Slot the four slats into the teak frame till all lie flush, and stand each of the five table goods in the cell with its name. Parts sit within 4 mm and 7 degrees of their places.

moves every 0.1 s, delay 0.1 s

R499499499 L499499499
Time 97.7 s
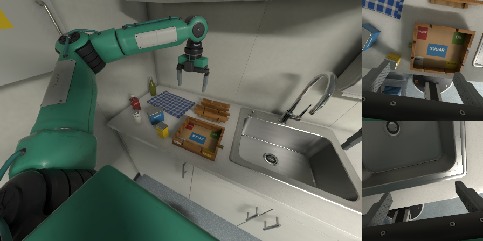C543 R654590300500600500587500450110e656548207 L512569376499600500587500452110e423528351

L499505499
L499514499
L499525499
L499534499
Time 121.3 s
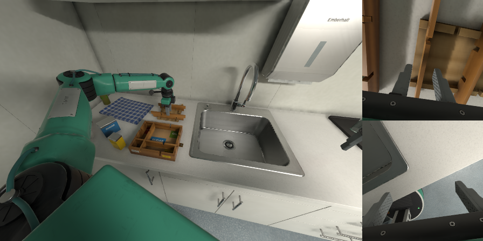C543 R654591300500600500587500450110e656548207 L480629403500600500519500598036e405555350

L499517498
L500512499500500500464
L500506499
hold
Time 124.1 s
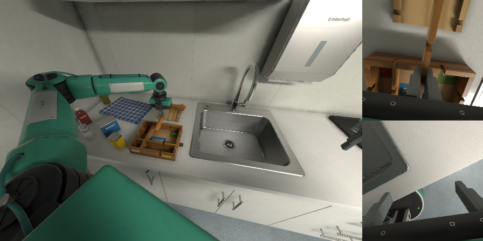C543 R654590300500600500587500450110e656548207 L473620381500600499596499471007e389554341

L495498483500536500500
L495498483500535500500
L495497483500535500500e494497495
L495497483500535500500
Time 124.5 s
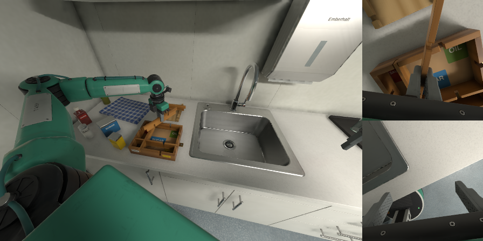C543 R654590300500600500587500450110e656548208 L471619374500600499568499427007e386555338

L495497483500535501500
L494498483500535501500
L495499484500535500500
L495500484500533500500
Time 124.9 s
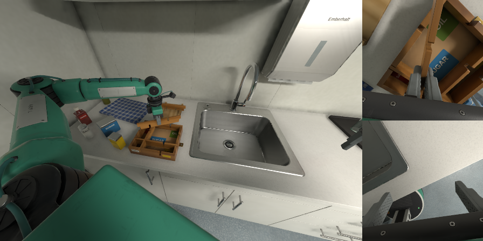C543 R654590300500600500587500450110e656548208 L469619367499600499522499403007e382555336

L496505487500526500500
L497509491500518500500
L499507495500509500500
hold
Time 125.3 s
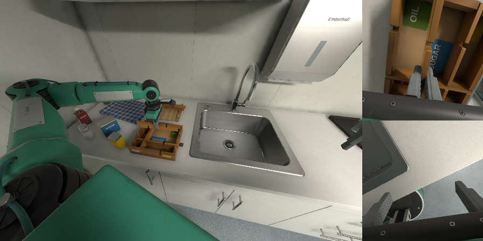C543 R654590300500600500587500450110e656548208 L468621363499600499483499401007e380557334

hold
L499499499
hold
hold
hold
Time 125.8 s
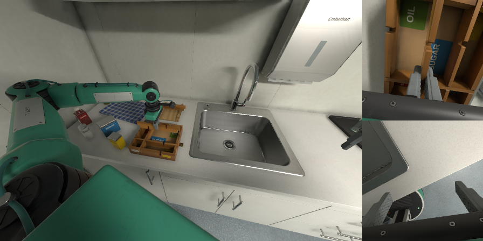C543 R654590300500600500587500450110e656548208 L467622362499600499481499402007e380557333

L499499499
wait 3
L501502499
L502504499501501499500
L501506499
L499506499501500500500
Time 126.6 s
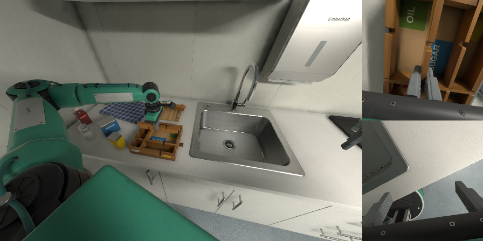C543 R654590300500600500587500450110e656548208 L468623362500600500481500402007e380557334

L499508499e504498503
L500510499
L500512500
L500515499
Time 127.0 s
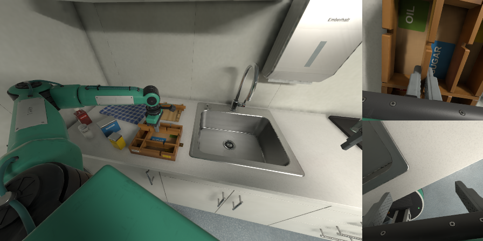C543 R654590300500600500587500450110e656548208 L468627362499600500481500402007e380558334

L500515499
L499515499
L499513499
L500511498
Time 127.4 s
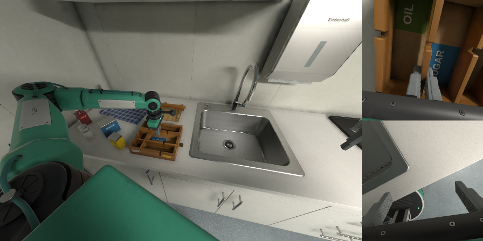C543 R654590300500600500587500450110e656548208 L468634362499600500481500402007e381559335

L500507499
hold
hold
hold
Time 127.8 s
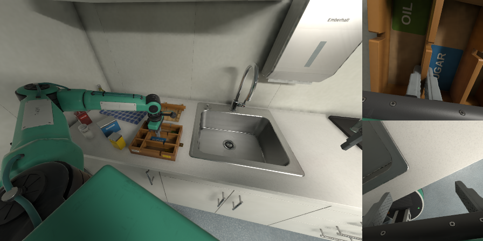C543 R654590300500600500587500450110e656548208 L468637362499600501481501402007e382560335

L499501499500500500519
hold
hold
hold
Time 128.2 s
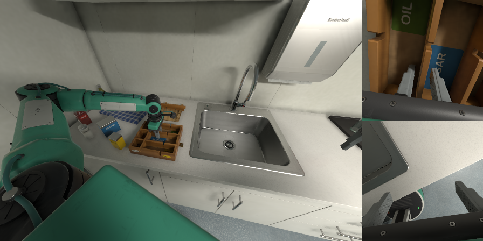C543 R654590300500600500587500450110e656548208 L468637362499600501481500402026e382560335

hold
hold
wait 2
L499485499
L500471500
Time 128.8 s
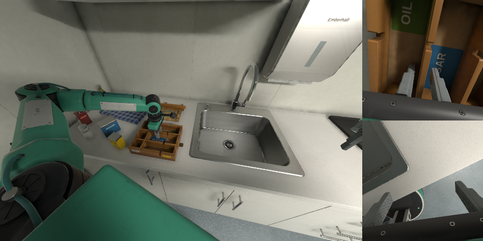C543 R654590300500600500587500450110e656548208 L468637362499600501481500402026e382560335

L502460507
L504458517500500500510e506488505
L507468533e515487512
L510482546e523489518
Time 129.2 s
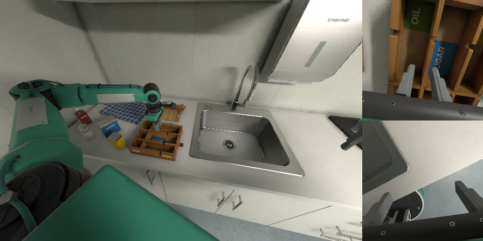C543 R654590300500600500587500450110e656548208 L469622366500600501481501402036e382557335

L511494553
L511499554500500500500
L510501554
L510502554
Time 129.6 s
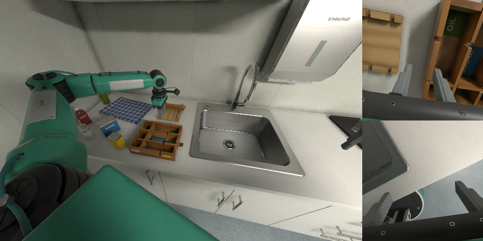C543 R654590300500600500587500450110e656548208 L473617387500600500481500402036e392553342

L511502554e538498521
L511503554e542498521
L511505554501499500500
L510509550
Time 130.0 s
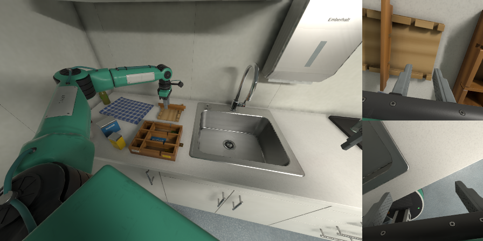C543 R654590300500600500587500450110e656548207 L478619411500600499481499402036e407553351

L507513537
L504515522
L501510509
L499504502
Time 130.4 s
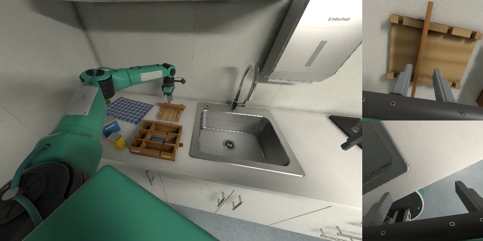C543 R653590299500600500587500450110e655548207 L481623427500600499482499402036e421557356

hold
hold
L500507501500501500500
L501515502
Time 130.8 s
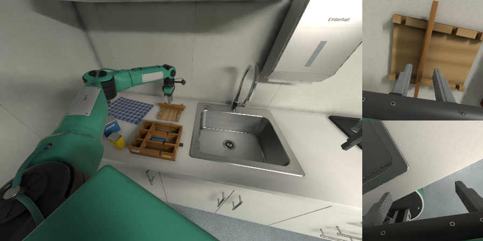C543 R654590299500600500587500450110e656548207 L481625428500600500482500402036e422557357

L501520501
L500520500e508509502
L499516499e506507502
L499512499500500499464e505505501
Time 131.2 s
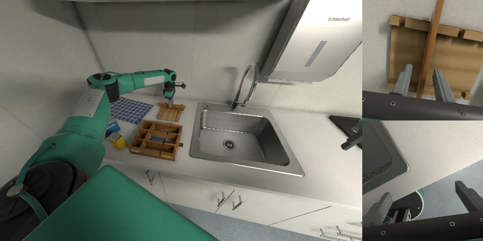C543 R654590300500600500587500450110e656548207 L481632429500600500481500402036e424561357

L499506499
L499502499
hold
hold
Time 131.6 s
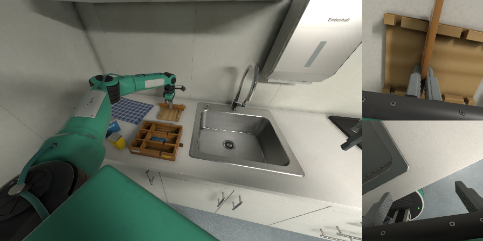C543 R654591300500600500587500450110e656548207 L481636429500600500481500402007e424562357

hold
hold
L500490499
L500479497
L499469488500494500500
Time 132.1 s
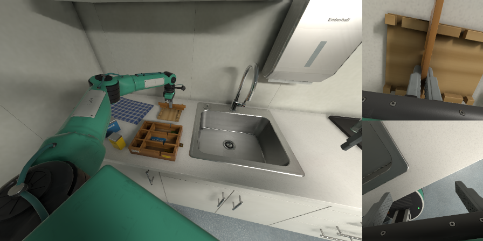C543 R654591299500600500587500450110e656548207 L482634429501600500481500402007e424562357

L498467476500487500500
L498473462500479500500
L498484451500473500500e471487489
L498492446500469500500
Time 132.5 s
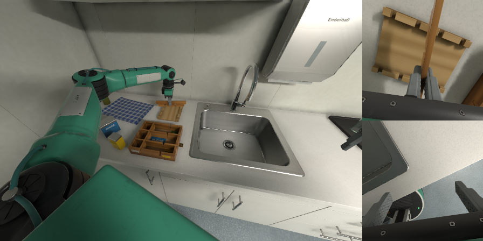C543 R653590299500600500587500450110e656548207 L481623417500600501504501400007e415556354

L498494445499468499500
L497495445499468499500
L497495445499468500500
L498495445499469500500e481497489
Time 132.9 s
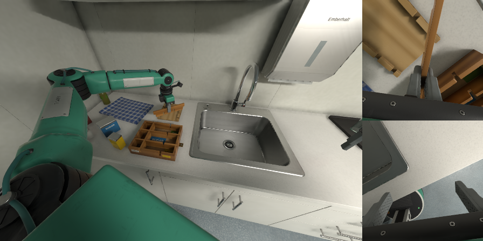C543 R654590300500600500587500450110e656548207 L480620394500600502549501413007e401553348

L498495445499469500500e482496489
L498495445499468500500e484498490
L498496445499468500500e486500491
L498497446499469499500e489501492
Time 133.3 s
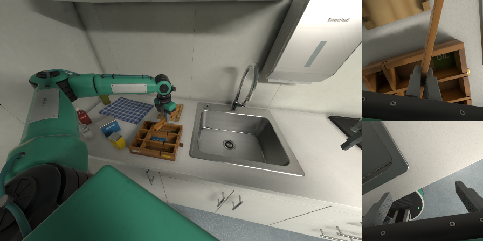C543 R654590300500600500587500450110e656548208 L480618372500600502583501444007e392553343

L498501449499471500500e490502494
L498507461499478500500e495502497
L499512476499486500500
L500509489
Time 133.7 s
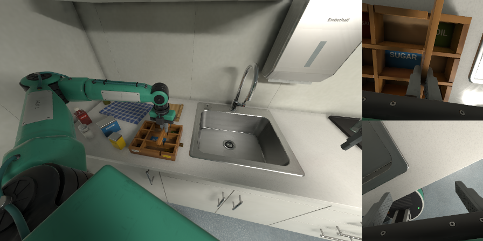C543 R654590300500600500587500450110e656548208 L479620354499600501597501477007e388553340

hold
hold
L499499499
L499499498500499500500
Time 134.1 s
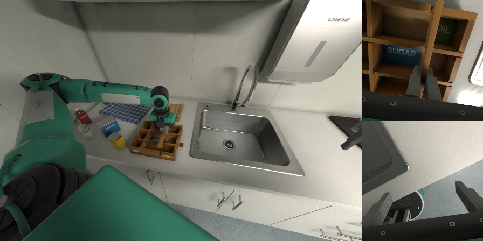C543 R654590300500600500587500450110e656548208 L479622352499600501598501480007e388554340

L499502497
L499506497
L499507498
L499507498
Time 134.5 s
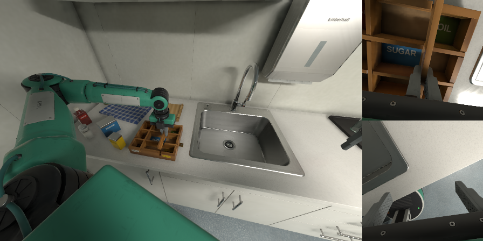C543 R654590300500600500587500450110e656548208 L479624351499600501598501481007e388554340

L499508498
L500510499
L500512500
L499515499
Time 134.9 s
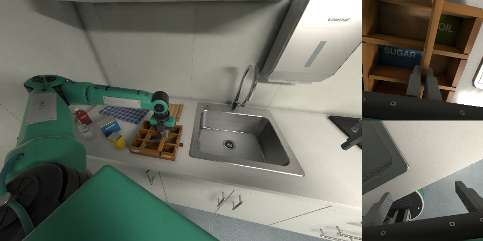C543 R654590300500600500587500450110e656548208 L479628351499600501598501481007e388555340

L499515499
L499515499
L499515499
L499512499
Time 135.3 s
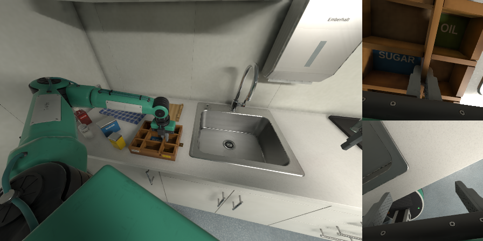C543 R654590300500600500587500450110e656548208 L479634351499600501598501481007e389558341

L499506499
hold
hold
L499501499500500500519
hold
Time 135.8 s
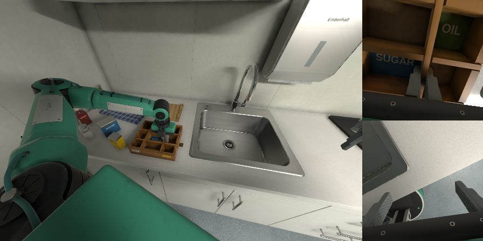C543 R654590300500600500587500450110e656548208 L479637351499600501598501481007e389559342

L499500499
hold
hold
L500499499
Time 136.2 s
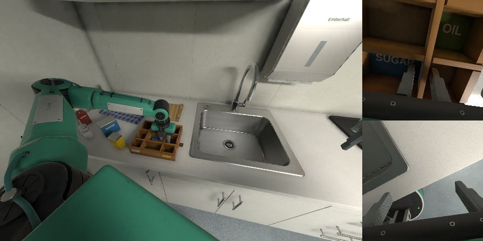C543 R654590300500600500587500450110e656548208 L479637351499600501598501481026e389559341

hold
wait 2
L499487499
L498473499e496489497
L493462499
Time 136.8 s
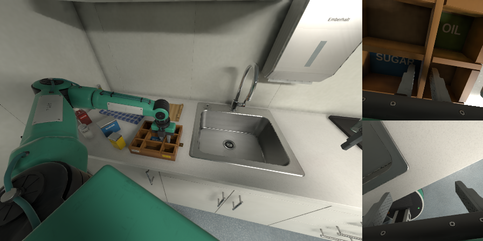C543 R654590300500600500587500450110e656548208 L479635351499600501598501481026e389558341

L485457499500501500540
L470464498498503500540
L457475498497504501540
L448485498496505501531
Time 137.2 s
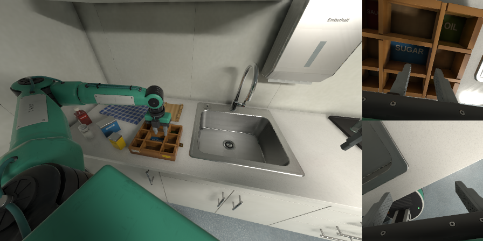C543 R654591300500600500587500450110e655548208 L472619351500600500598500479051e381555334

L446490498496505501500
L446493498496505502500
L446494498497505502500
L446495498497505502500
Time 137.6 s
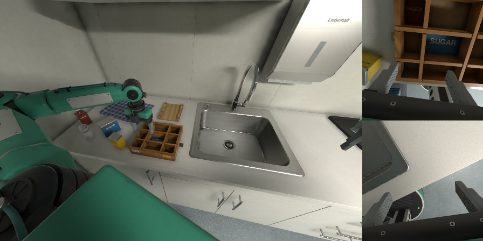C543 R654590300500600500587500450110e656548208 L450614350498600494596500472082e366561317

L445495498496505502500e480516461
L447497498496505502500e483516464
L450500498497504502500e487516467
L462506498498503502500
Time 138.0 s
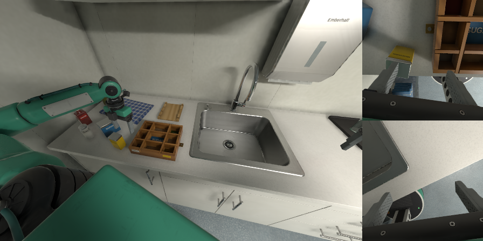C543 R654590300500600500587500450110e656548208 L427612350497599489594499465082e356567299

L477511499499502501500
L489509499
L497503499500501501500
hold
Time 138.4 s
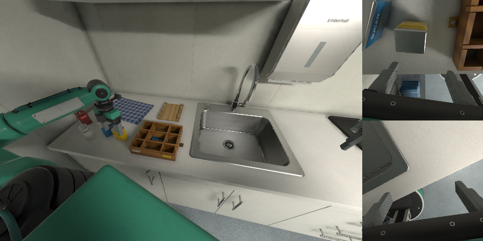C543 R654591300500600500587500450110e656548208 L416616349495599487592499462082e353571291

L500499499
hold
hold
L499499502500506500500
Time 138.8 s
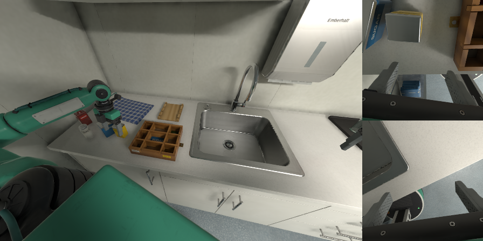C543 R654591300500600500587500450110e656548208 L416616349494599487592500461082e353571291

L498499505501513499488
L497498509502522499500
L497498511503529499500
L497498513503533498500
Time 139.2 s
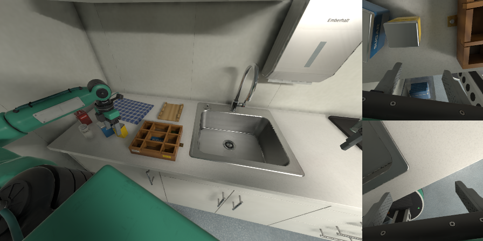C543 R654591300500600500587500450110e656548208 L415616352493599489583500445070e353570292

L496498513502533498500e500502502
L496498513502533497500e501504502
L496498514502534497500
L497499513502534497500
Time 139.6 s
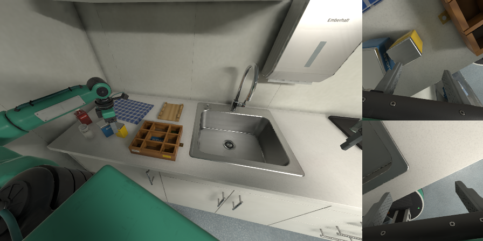C543 R654590300500600500587500450110e656548208 L414616358493600496548499412070e354571292

L497499512501534497500
L497498512501533497500
L497498511501532497500
L498501509500526498500e502502505
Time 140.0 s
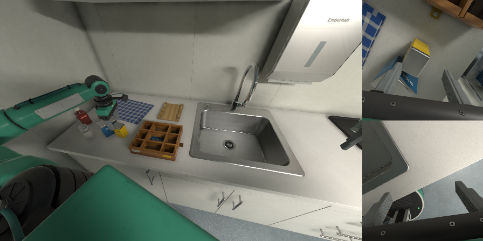C543 R654590300500600500587500450110e656548208 L412615364497600500500500400070e354570293

L498503506500519499500
L499502503500510499500
L500501500500504500500
L500499499
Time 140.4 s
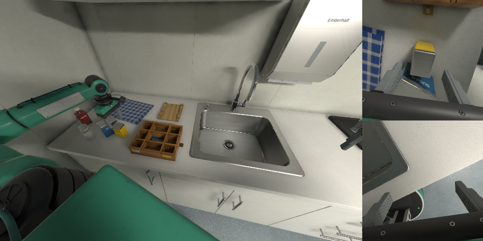C543 R654591300500600500587500450110e656548208 L411617367500600500471500404070e354570294

hold
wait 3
L501499499
hold
hold
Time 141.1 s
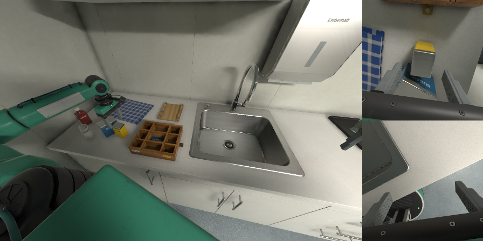C543 R654591300500600500587500450110e656548208 L412617367500600500470500405070e354570294

hold
L500508500
L501517501500499499500
L501523500
